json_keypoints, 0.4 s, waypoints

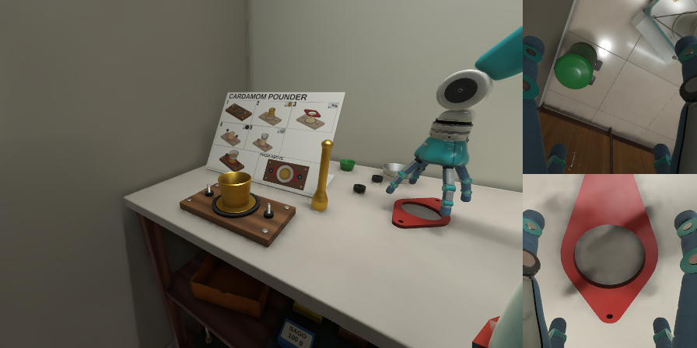R 207 -598 53, -1 0 -100, -58 82 1, 126, tips 0 -73 123, 72 0 123, 0 73 123, -73 0 123. L 352 319 320, 0 0 -100, 0 -100 0, 126, tips 0 73 123, 73 0 123, 0 -73 123, -73 0 123. Base. Head -40 23. Camera 147 -59 264, 71 -59 -39, -64 -77 0
{"right": {"points": [208.3, -599.1, 173.4, 249.5, -658.2, 52.8, 165.4, -538.8, 53.9], "thumb": [0.0, -72.8, 123.2], "index": [72.4, 0.0, 123.3], "middle": [0.0, 72.6, 123.4], "ring": [-73.1, 0.0, 123.4]}, "left": {"points": [351.8, 318.8, 439.6, 352.1, 246.1, 319.4, 352.1, 392.2, 319.8], "thumb": [0.0, 72.7, 123.1], "index": [72.8, 0.0, 123.1], "middle": [0.0, -72.8, 123.1], "ring": [-72.8, 0.0, 123.1]}, "base": [0.0, 0.0, 0.000], "head": [-0.696, 0.396]}

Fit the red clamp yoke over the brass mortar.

{"right": {"points": [207.5, -598.8, 132.8, 248.9, -658.3, 12.5, 165.0, -538.8, 13.1], "thumb": [0.0, -72.1, 123.9], "index": [72.3, 0.0, 123.4], "middle": [0.0, 72.5, 123.5], "ring": [-73.0, 0.0, 123.5]}, "left": {"points": [351.6, 318.8, 439.6, 352.0, 246.2, 319.4, 352.0, 392.3, 319.9]}}
